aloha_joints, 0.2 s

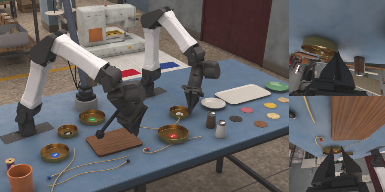R joints 32 22 95 43 58 -58, 389 -27 60, -4 61 -80, -100 -9 -2, 24. L joints -17 -1 132 37 51 -69, 342 307 21, 33 -56 -76, 84 54 -3, 2. Camera 1367 -749 782, -71 56 -43, 61 79 1
[-0.297, -0.010, 2.307, 0.643, 0.887, -1.212, 0.03, 0.555, 0.384, 1.658, 0.753, 1.008, -1.015, 0.32]

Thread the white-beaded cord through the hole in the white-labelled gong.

[-0.297, -0.010, 2.307, 0.643, 0.887, -1.212, 0.29, 0.555, 0.384, 1.658, 0.753, 1.008, -1.015, 0.32]
